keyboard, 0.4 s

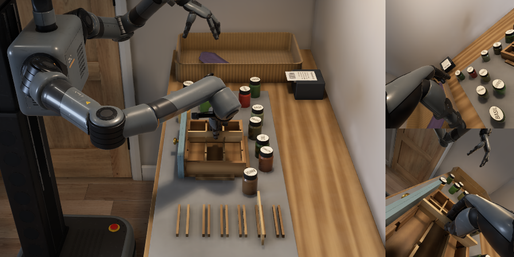R 57 940 1409, -1 99 11, -5 -11 99, 0, tips 16 40 123, 24 56 125, 6 55 124, -14 43 57. L 16 778 1831, 0 100 0, -100 0 5, 96, tips 17 13 122, 29 -106 123, 6 -107 125, -18 -107 121. Camera 1034, -1 55 84, 100 2 0

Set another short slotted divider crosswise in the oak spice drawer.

R> f2
